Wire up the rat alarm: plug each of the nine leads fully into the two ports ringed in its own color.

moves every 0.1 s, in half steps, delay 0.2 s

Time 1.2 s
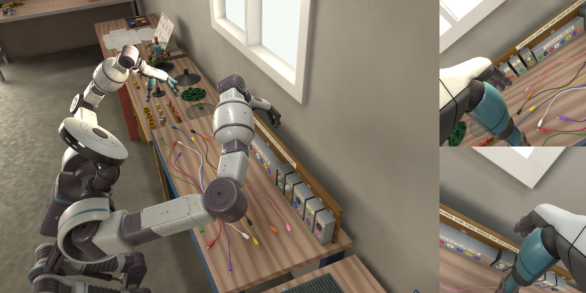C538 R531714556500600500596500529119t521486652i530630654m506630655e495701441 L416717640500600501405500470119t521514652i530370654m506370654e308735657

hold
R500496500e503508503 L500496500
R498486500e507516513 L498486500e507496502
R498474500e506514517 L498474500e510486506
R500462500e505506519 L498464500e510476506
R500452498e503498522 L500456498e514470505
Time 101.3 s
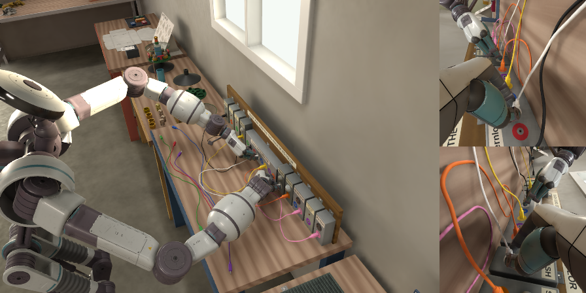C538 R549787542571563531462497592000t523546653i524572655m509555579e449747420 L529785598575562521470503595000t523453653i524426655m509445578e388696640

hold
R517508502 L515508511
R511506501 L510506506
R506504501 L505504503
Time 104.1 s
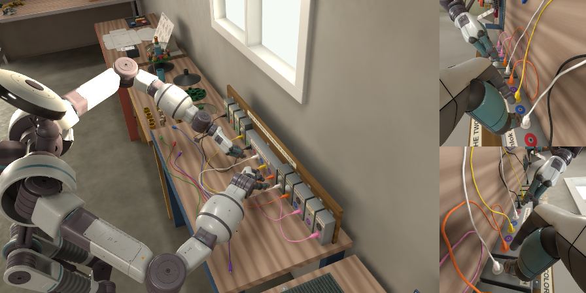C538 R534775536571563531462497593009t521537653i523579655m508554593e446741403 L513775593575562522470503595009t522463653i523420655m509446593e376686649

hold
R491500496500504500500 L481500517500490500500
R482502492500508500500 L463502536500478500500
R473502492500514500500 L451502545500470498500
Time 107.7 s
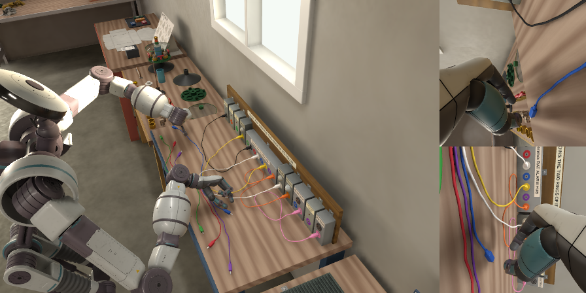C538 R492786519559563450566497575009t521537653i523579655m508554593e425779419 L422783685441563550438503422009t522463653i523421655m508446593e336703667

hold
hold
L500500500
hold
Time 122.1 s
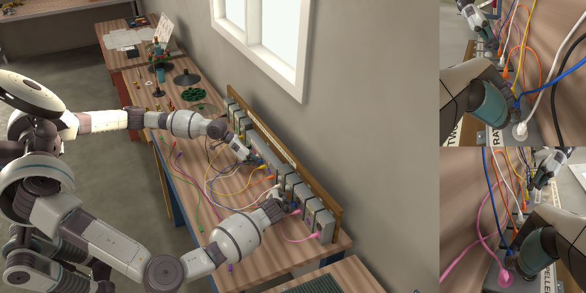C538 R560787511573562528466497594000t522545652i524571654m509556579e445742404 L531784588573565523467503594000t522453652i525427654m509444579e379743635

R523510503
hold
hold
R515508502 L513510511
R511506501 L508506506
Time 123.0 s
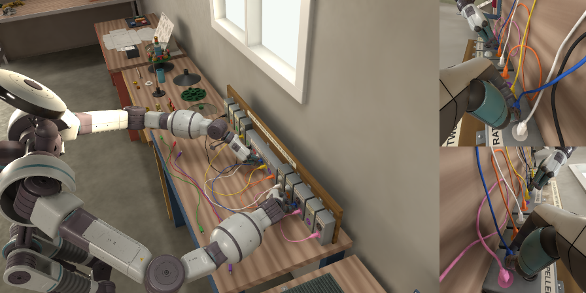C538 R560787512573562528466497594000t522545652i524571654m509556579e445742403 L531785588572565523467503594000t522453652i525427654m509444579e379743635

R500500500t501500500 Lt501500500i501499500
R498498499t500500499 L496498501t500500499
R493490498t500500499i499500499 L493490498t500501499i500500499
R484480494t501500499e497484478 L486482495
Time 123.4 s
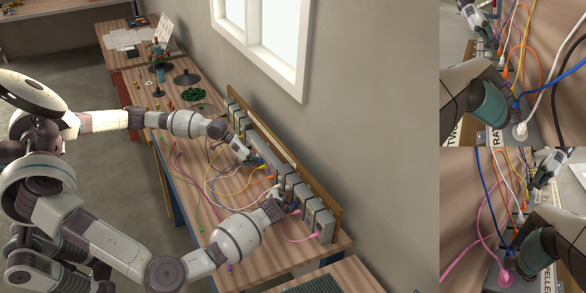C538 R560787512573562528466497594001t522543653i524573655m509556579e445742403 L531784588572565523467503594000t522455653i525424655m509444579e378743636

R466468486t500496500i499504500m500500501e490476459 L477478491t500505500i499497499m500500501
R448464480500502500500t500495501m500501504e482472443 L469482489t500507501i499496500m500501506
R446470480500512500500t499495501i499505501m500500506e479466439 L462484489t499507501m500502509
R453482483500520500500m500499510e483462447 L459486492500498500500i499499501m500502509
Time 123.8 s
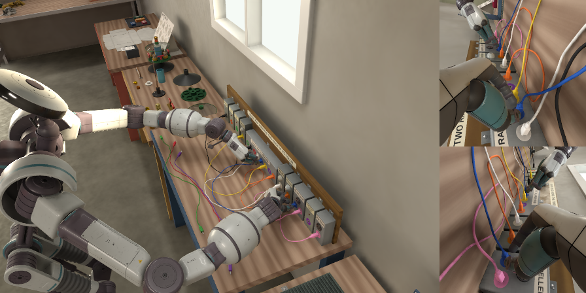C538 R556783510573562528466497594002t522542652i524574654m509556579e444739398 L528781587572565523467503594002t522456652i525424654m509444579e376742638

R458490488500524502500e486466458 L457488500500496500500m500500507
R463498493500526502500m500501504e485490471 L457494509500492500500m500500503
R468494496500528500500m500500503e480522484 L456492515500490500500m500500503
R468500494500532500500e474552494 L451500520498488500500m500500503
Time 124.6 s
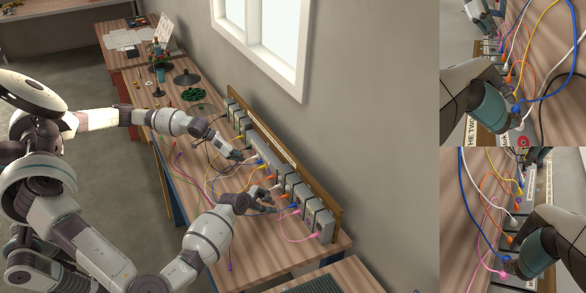C538 R538778504578563500502497600009t522537653i523579655m509555592e434740384 L509778590569565531456503590009t521463653i523420655m509446592e360745647

R467502492500538500500 L448502531502482500500
R467502490498538499500 L448502531502482500500
R467502492498538499500 L450502531500480500500
R467502490498538500500 L450502531500480500500
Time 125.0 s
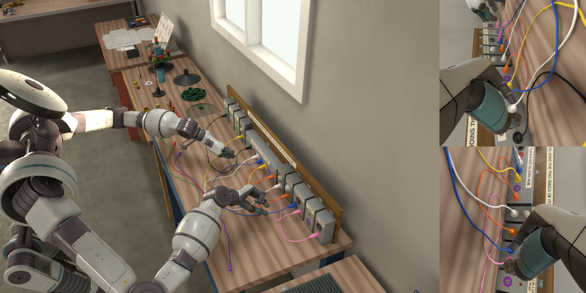C538 R530778500575563479530496595009t522537653i523579655m509555593e431750387 L497778598564565541444503583009t521463653i523420655m509446593e349749650

R467504490498538500500 L450502531502482501500e458502512
R467504492498538500500 L448500531502482501500
R467504492498538500500 L448500531500480500500
R467502492498538500500 L448502531500480500500
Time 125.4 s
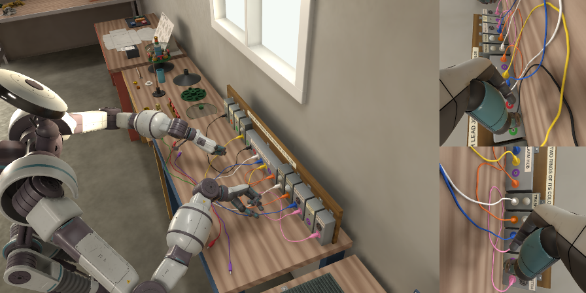C538 R523778497567563459555496584009t522537653i523579655m509555593e430759394 L486778605558564550433503574009t521463653i523420655m509446593e339752652

R469502489498538500500e510524549 L450502531502482500500
R469504489499538502500 L450500531502482500500
R469504489499538502500 L450502531500480500500
R469504491497538503500 L450500533502480500500
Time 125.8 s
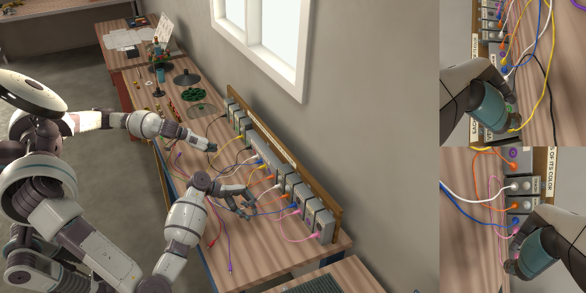C538 R515778494553563443575495565009t522537653i523579655m509555593e430765403 L474778612550564558423503563009t521463653i523420655m509446593e329752654

R469504491496538501500 L448502531502482501500
R469502489498538500500 L448502531500480502500
R469502491499538502500 L450502531500480500500e465488509
R474500496499532502500e470562577 L455502527502484500500
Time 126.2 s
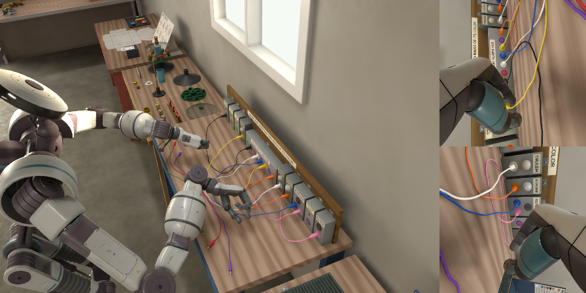C538 R508778491535563431591496542009t522537653i523579655m509555593e431770413 L462778620542564565415503552009t521463653i523420655m509446593e320752656

R478500493498528500500e429604606 L463500526502486500500
R475508490497528503500e413608616 L463502524500486500500
R474504488495530503500e414588626 L459498527500484500500
R470506487495534503500e417570632 L452502530500482502500
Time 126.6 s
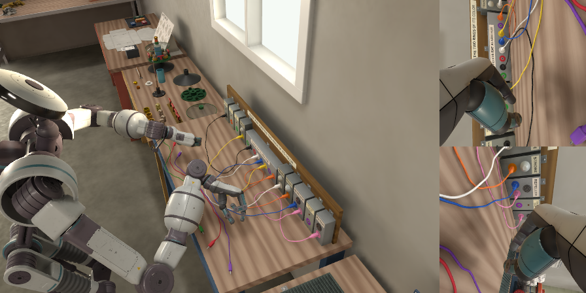C538 R501778489517564425598495519009t521537653i523579655m509555593e424784428 L452779626533563570409503541009t521463653i523420655m509446593e312749658

R468508487496536501500e425550623 L450502533500480502500
R468506487496536501500e437532612 L450502533502480500500
R470506487496536501500e445518604 L450502533502480500500
R470510489497536503500e452510596 L450506533500482500500
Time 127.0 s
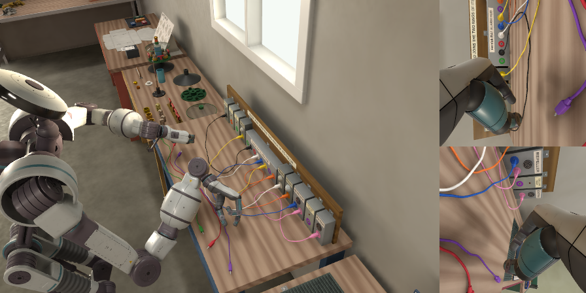C538 R494779485497564423600496493009t521537653i523579655m509555593e406799455 L441779633524564573404503528009t521463653i523420655m509446593e305746659

R470512489497536503500e458504591 L450510533500482500500
R470516489497536503500e463498583 L454518530500482500500
R472520488497534503500e465494576 L461524524502486501500
R475524490497532503500e468492570 L468524520502490501500
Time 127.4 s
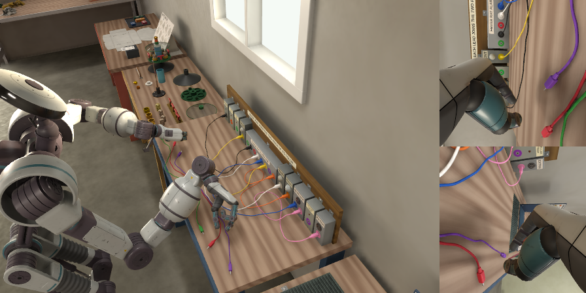C538 R487780482476564427594497466009t521537653i523579655m509555593e396802476 L430780640514563576401504515009t521463653i523420655m509446593e298742661

R473532490499526502500e467498549 L477522514
R473532490499518502500e470502528 L486514510500496500500
R482520494e481502513 L493508504
hold
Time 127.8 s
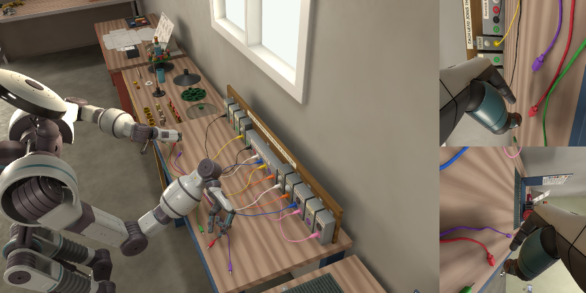C538 R480785479458564435582497443009t521537653i523579655m509555593e389801490 L423785645508563577400503507009t521463653i523420655m509446593e293739661

L500500500
hold
R500502500500500500500
R502500500
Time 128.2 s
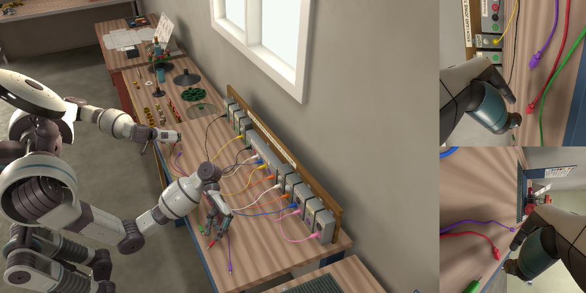C538 R477787478455563436580497441009t521537653i523579655m509555593e386801492 L422786645507563577400504506009t521463653i523420655m509446593e292739661

R509494502501498498500
R517486504501494496500e514498490
R526478506502490493500e522498482
R533470508504486491500e528496479
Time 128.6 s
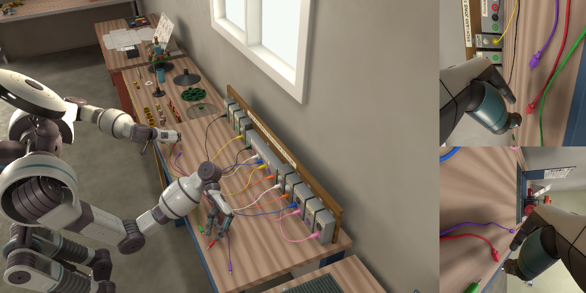C538 R479786479457564436581496442009t522537653i523579655m509555593e387801492 L422786645507563577400503506009t521463653i523420655m509446593e292739661

R540462513505482488500e533494475
R545456516505480486500e539494468
R550450521504476484500e545490464
R555444524504472483500e550488459
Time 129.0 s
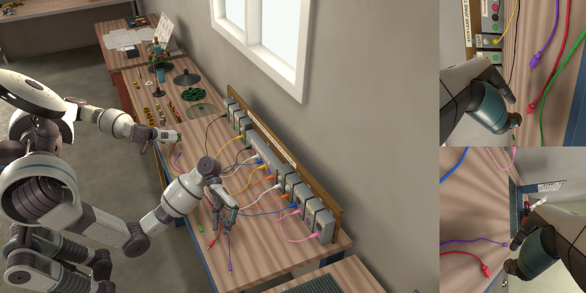C538 R487779481469568433587491451009t522537653i523579655m509555593e393800487 L422786645507563577400503506009t521463653i523420655m509446593e292739661

R554436528504470483500e555484454
R554432534504466483500e558480451
R553428539503464481500e561474446
R548428544502462481500e561472440
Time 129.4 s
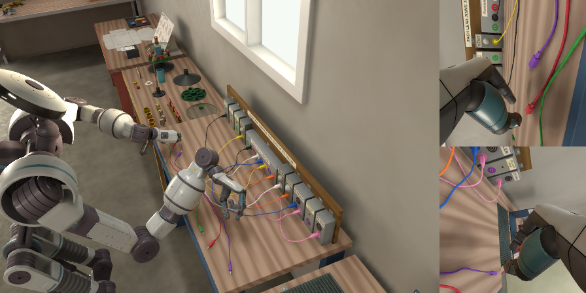C538 R500767487492572431594481470009t522537653i523579655m509555593e404797479 L422786645507563577400503506009t521463653i523420655m509446593e292739661

R541428550500458484500e565466437
R534432553499456486500e564462433
R528436555497456488500e561456431
R520444555494456491500e560452427
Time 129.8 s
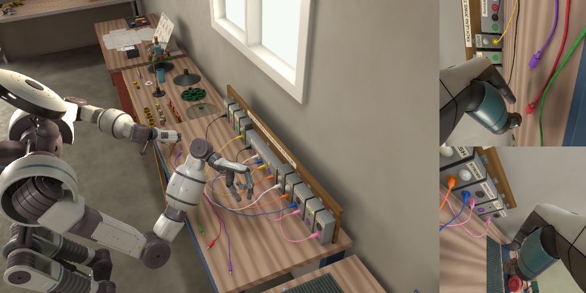C538 R511751497522570433595469499009t522537653i523579655m509555593e417791466 L422786645507563577400503506009t521463653i523420655m509446593e292739661

R509454555492454494500e558448424
R502466551491456496500e553446423
R495476547492456500500e547442423
R489488540491458504500e543440422
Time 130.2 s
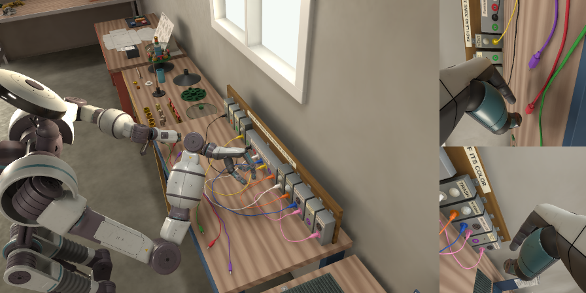C538 R515741508544565438590465528009t522537653i523579655m509555593e431780451 L422786645507563577400503506009t521463653i523420655m509446593e292739661

R485498530489462507500e539438423
R484512518490466509500e530440423
R483518506491470513500e522442422
R486522495494474516500e517444426
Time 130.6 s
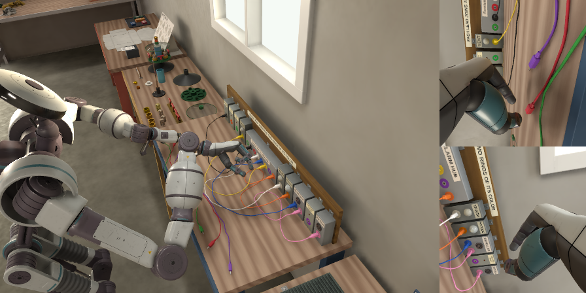C538 R514738518562560449576472559009t522537653i523579655m509555593e440767435 L422786645507563577400503506009t521463653i523420655m509446593e292739661

R488522486496478516500e513446427
R487526479498482517500e508452430
R486522475500486518500e503454435
R487522472500488516500e498456441
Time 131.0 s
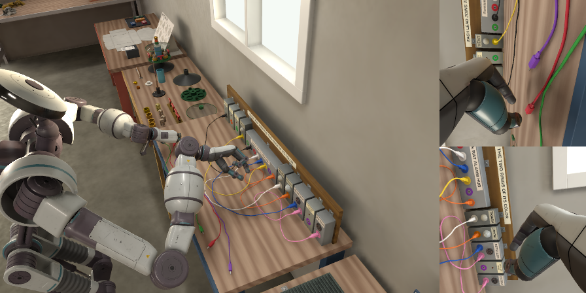C538 R511743517564564457566482573009t522537653i523579655m509555593e444755419 L422786645507563577400503506009t521463653i523420655m509446593e292739661

R487520472500490516500e497458447
R486520475500492516500e497464453
R486516477499494515500e497468462
R489514480501496512500e496472466
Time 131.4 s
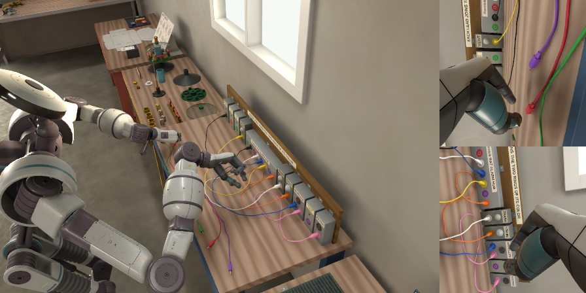C538 R507748511559571461562491578009t521537653i523579655m509555593e444746405 L422786645507563577400503506009t521463653i523420655m509446593e292739661

R489510482500498510500e495478472
R490508486500498508500e495484481
R494506491501498506500e496488484
R497504495
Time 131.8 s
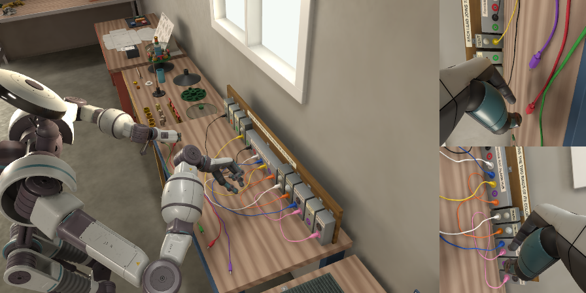C538 R505751507555575463560495580009t522537653i523579655m509555593e443740398 L422786645507563577400504506009t521463653i523420655m509446593e292739661

R500502498500500502500
hold
hold
hold
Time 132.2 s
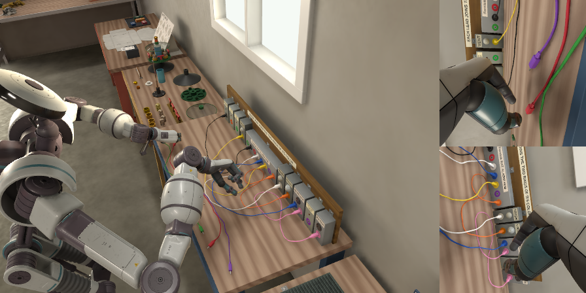C538 R504752506553577464560497580009t522537653i523579655m509555593e443738396 L422786645507563577400503506009t521463653i523420655m509446593e292739661

R492512492498512500500
R482524484496526499500
R479530482494534499500
R482528484494536499500
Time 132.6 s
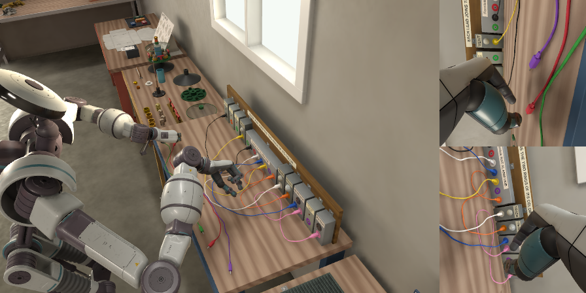C538 R502754504551576460565498576009t521537653i523579655m509555593e443739396 L422786645507563577400503506009t521463653i523420655m509446593e292739661

R484526483494538499500
R484526483494538499500
R482526484494538499500e510516541
R482524486493536498500e513506536
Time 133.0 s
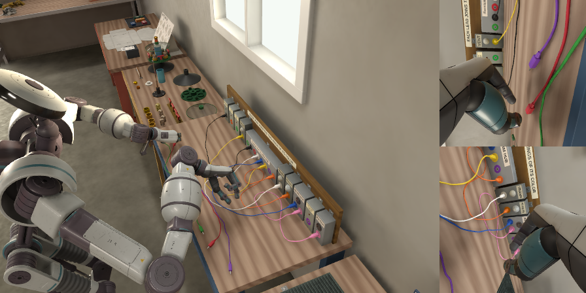C538 R498759500538574445583500557009t521537653i523579655m509555593e444744404 L422786645507563577400503506009t521463653i523420655m509446593e292739661

R486516495496526499500e530458520
R493512496496516501500e541404500
R496506491498512500500e538392495
R496508491498512500500e529412499
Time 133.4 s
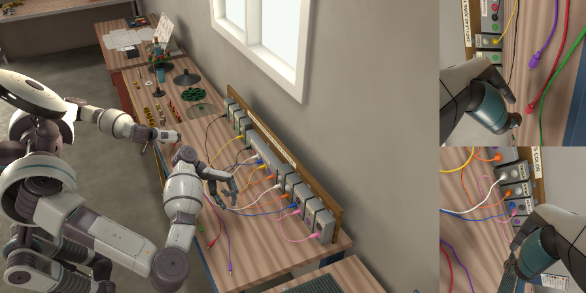C538 R494764497526572436592501538009t522537653i523579655m509555593e448743410 L422786645507563577400503506009t521463653i523420655m509446593e292739661

R494508493500512500500e522428507 L498502499
R497504495500512500500e518434508
R497508495499512502500e518432514
R492514492499518502500e523416525
